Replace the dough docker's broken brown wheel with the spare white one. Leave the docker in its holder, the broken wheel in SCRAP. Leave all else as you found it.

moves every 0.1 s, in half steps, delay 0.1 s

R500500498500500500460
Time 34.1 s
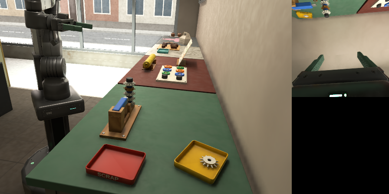C523 R437518485599509489511498599110e365478578

R510508495500500504460
R523520489503500510460
R533528482505500518500
R537532480505500528500
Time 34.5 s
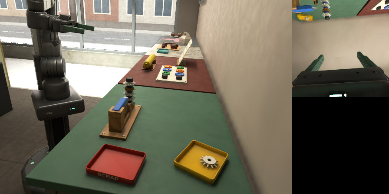C523 R440521484598514489511498599101e363477576

R537532482508502536460
R537530482508502538473
R535530480506502538500
R535530480506502536500
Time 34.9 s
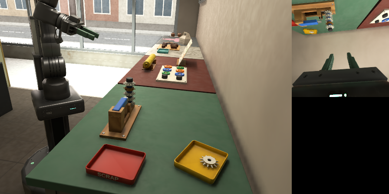C523 R448528480591539491512495599043e356475567

R537530482506502536500
R537530482506502538500
R537530482508504538500
R535532480508504536500
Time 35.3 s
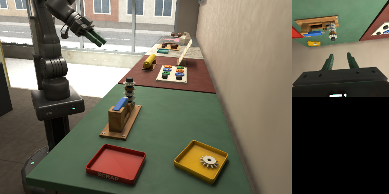C523 R456534476577563492515495599043e356472554

R535532480506502536500
R535530482506502538500
R535530484506504538500
R535532482506504536500
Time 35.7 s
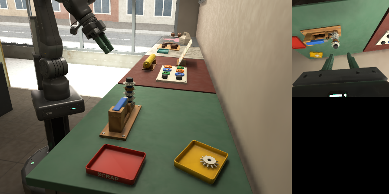C523 R464541472556582494518494598043e366470542

R535532482506502536500
R535530482506502536500
R537530482504504536500
R535530482504504536500
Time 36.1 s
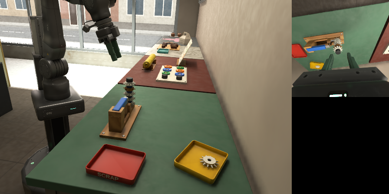C523 R472548468532595497522496597043e383471531

R535530482504502536500
R537532482504502536500
R533530484503502528500
R525524487503502516500
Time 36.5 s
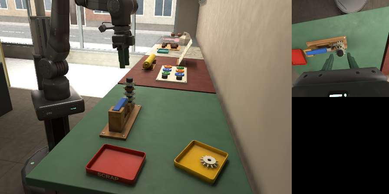C523 R480555464505600499525499597043e403476521

R516514491
R510506495500500502500
hold
R500500500
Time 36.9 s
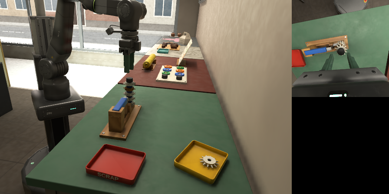C523 R484558462500600500526500597043e412480517

hold
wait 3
R496498502
R494498502
hold
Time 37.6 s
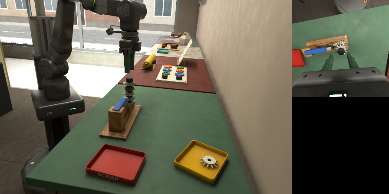C523 R484558462500600500525500597043e412480517

hold
R498500502
R498510504
R498524506
R498534504
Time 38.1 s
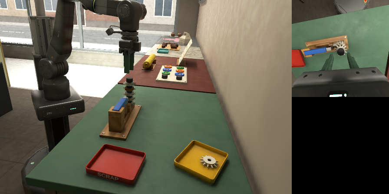C523 R484559462500600500525500597043e412480517

R498538502
R498532500
R498520500
R496510502
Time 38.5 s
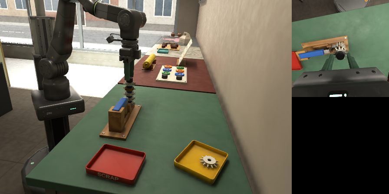C523 R484567463500600500525500597043e414480516

R498504502
R498500500
hold
hold
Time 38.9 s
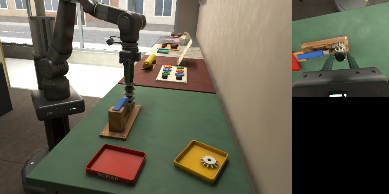C523 R484568463500600500525500597043e414481516

hold
R498498502500500500474
hold
hold
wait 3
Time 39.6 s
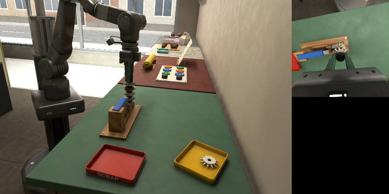C523 R484568463500600500525500597028e414481516

R498498500500474500500
R498498500500430500500
R498498500500400498500
R498498500500388498500
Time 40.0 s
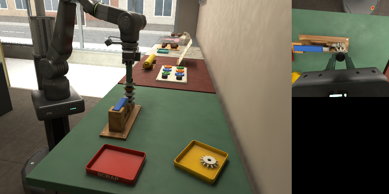C523 R484568463500600500492500600028e414481516

R498498500500388500500
R498498502500388500500
R498498502500388500500
R498498502500388500500
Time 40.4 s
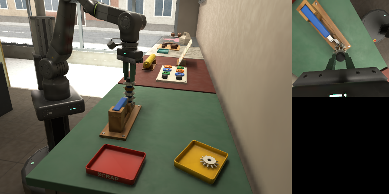C523 R484568463500600500421500561028e414481516

R498498502502388500500
R496498502502388500500
R496498502500388500500
R496498502500388500500
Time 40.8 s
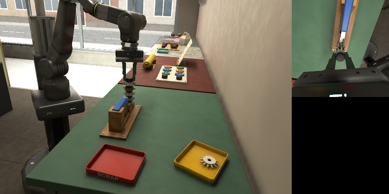C523 R484568463500600500402500482028e414481516

R496498502500388502500
R496498502500390502500
R496498502500390502500
R496498502500388500500
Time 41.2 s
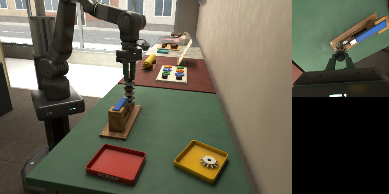C523 R484568463500600500447500415028e414481516

R496498500500388500500
R498498500500388500500
R498498500502388502500
R496498500502388502500
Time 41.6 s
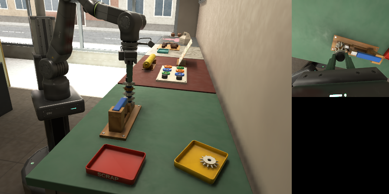C523 R484568463500600499528499404028e414481517

R496498500502388500500
R496498500502388500500
R496498500500388500500
R496498500500388500500
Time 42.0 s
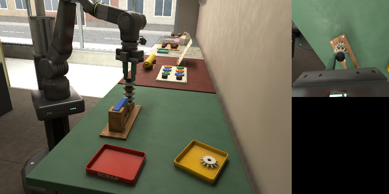C523 R484568463500600500590500457028e414481516

R496498500500390500500
R498498500500390500500
R498498500500388500500
R498498500500388500500
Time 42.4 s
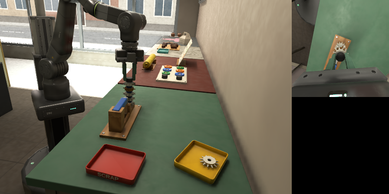C523 R484568463500600500593500538028e414481516

R498498500500414500500
R498498500500458500500
R498498500500488498500
hold
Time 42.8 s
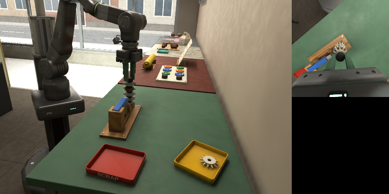C523 R484568463500600500563500578028e414481516

hold
R498498500500500500510
R498498500500500500508
hold
hold
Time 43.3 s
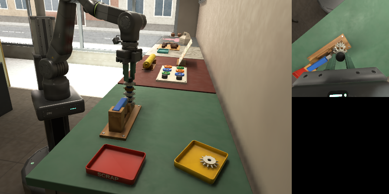C523 R484568463500600500563500578028e414481516

hold
hold
R498498502500526500500
R498498502500570500500
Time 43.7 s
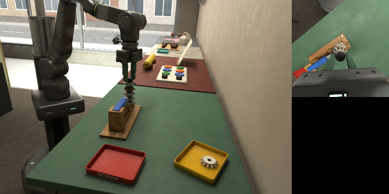C523 R484568463500600500563500578036e414481516

R498498502500600500500
R496498500500610500500
R496498500500612500500
R498498500500612500500
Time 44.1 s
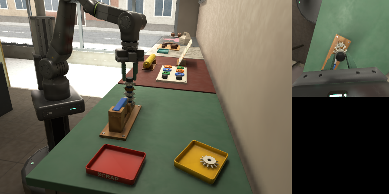C523 R484568463500600500597500524036e414481516

R498498502500610500500
R498500502500610500500
R498500500500612500500
R498498500500612500500
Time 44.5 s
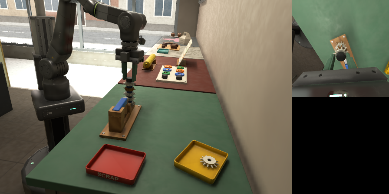C523 R484568463500600500583500444036e414481516

R496498500500612500500
R496498502500612500500
R498498502500612500500
R498498500500610500500
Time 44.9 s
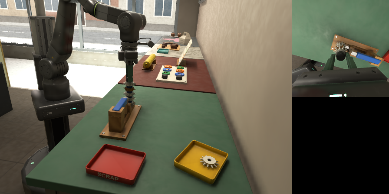C523 R484568463500600500514500401036e414481516

R498498500500610500500
R498498500500612500500
R498500502500612500500
R496500502500612500500
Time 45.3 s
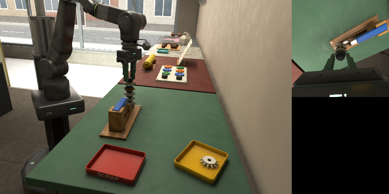C523 R484568463500600500436500423036e414481516

R496498500500612500500
R498498500500610500500
R498498500500610500500
R498498502500612500500
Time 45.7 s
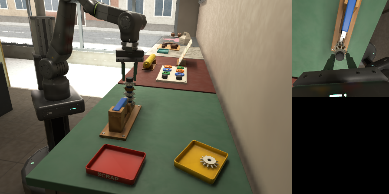C523 R484568463500600500400500496036e414481516

R498498500500612498500
R498500500500612498500
R496498500500612500500
R496498502500612500500
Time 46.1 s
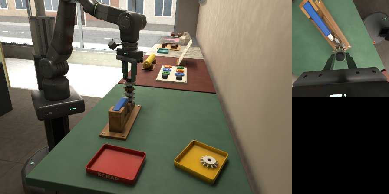C523 R484568463500600500430500572036e414481516

R498498502500610500500
R498498502500610500500
R498498500500586500500
R498498500500542500500
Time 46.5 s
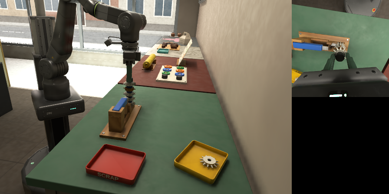C523 R484568463500600500506500600036e414481516

R498500500500512500500
hold
hold
R496498502500498500486
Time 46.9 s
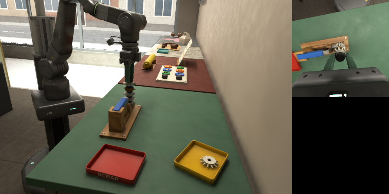C523 R484568463500600500525500597036e414481516

hold
R498498500
hold
R498498500
hold
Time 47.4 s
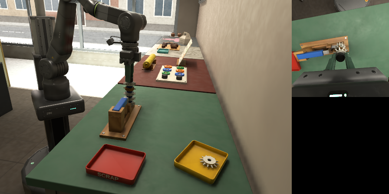C523 R484568463500600500525500597028e414481516

R498498500500476498492
R498498500500432498500
R498498500500400500500
R498498502500390500500
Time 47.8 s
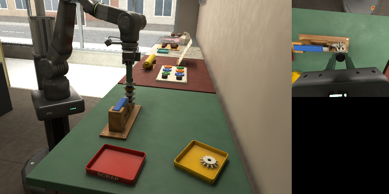C523 R484568463500600500492500600028e414481516

R498498502500388498500
R498498502500388498500
R498498502500388500500
R498498502500388500500
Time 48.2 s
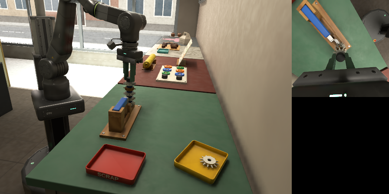C523 R484568463500600500421500561028e414481516

R498498502500388500500
R496498502500388500500
R496498502500388500500
R496498502502388500500
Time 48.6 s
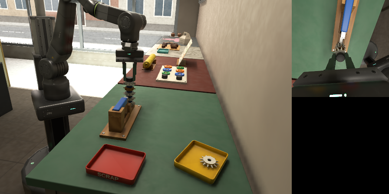C523 R484568463500600499402500481028e414481516

R496498502502388502500
R498498502500390502500
R498498502500390500500
R498498500500388500500
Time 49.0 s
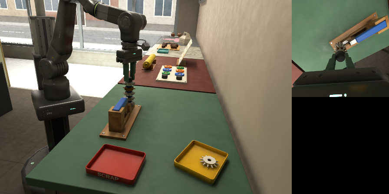C523 R484568463500600500448500415028e414481516

R496498500500388500500
R496498500500388500500
R496498500502388500500
R496498500502388500500
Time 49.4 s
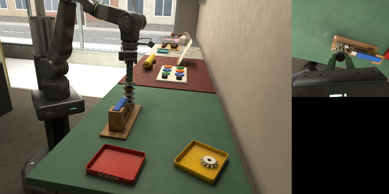C523 R484568463500600499529499404028e414481516

R496498500502388500500
R496498500500388500500
R498498500500388500500
R498498500500388500500
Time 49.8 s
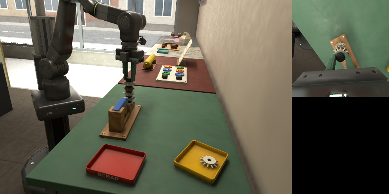C523 R484568463500600500590500457028e414481516

R498496498500390500500
R498496498500390500500
R498498500500388500500
R496498500500388498500
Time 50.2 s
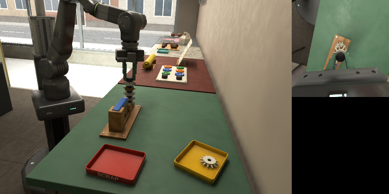C523 R484568463500600500588500548028e414481516

R496498500500414498500
R498496500500458500500
R498498500500488500500
hold
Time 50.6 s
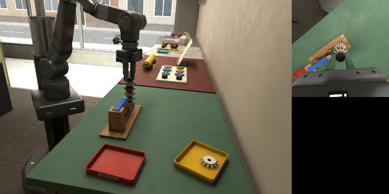C523 R484568463499600500563500578028e414481516

hold
R498496500500500500510
R498496500500500500508
hold
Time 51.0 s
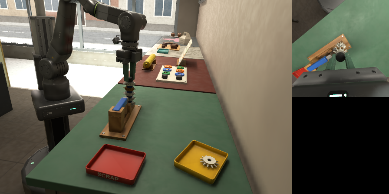C523 R484568463499600500562500578028e414481516

hold
hold
hold
R498500502500526498500
R498500502500570498500
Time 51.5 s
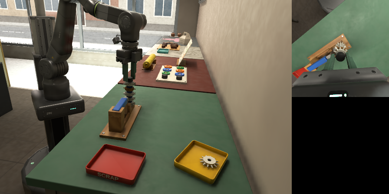C523 R484568463500600500562500578036e414481516

R496498500500600500500
R496498500500610500500
R498498500500612500500
R498498502500612500500
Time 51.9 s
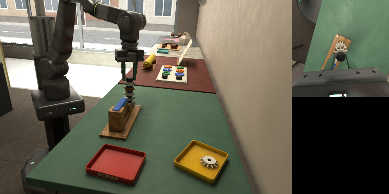C523 R484568463500600500597500524036e414481516

R498498502500612500500
R498498502500610500500
R498498500500610500500
R498498500500612500500
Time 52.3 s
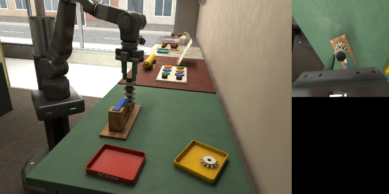C523 R484568463500600500577500436036e414481516

R498498500500612500500
R498498500500612500500
R496498500500612500500
R496498502500612500500
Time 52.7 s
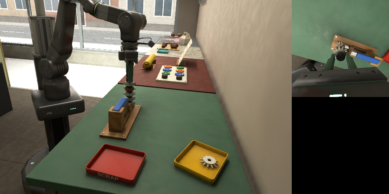C523 R484568463500600500514500401036e414481516

R498498502500610500500
R498498500500610500500
R498498500500612500500
R498498500500612498500
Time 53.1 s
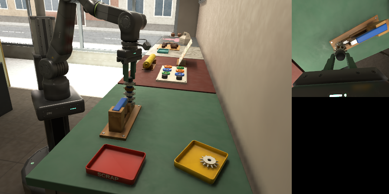C523 R484568463500600500436500423036e414481516

R498498502500612498500
R496498502500612500500
R496498502500610500500
R498498500500610500500
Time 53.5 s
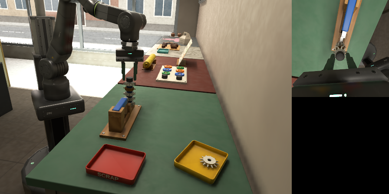C523 R484568463500600500400500496036e414481516

R498498500500612500500
R498498500500612500500
R498498500500612500500
R498498500500612500500
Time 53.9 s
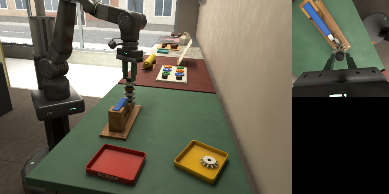C523 R484568463500600500430500572036e414481516

R496498502500612500500
R496498502500610500500
R498498502498586500500
R498498500498542500500
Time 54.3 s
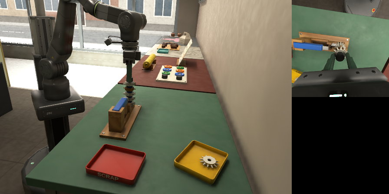C523 R484568463500600500506500600036e414481516

hold
hold
hold
R498498500500500498486
hold
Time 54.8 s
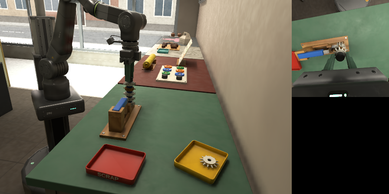C523 R484568463500600500525500597036e414481516

hold
hold
hold
hold
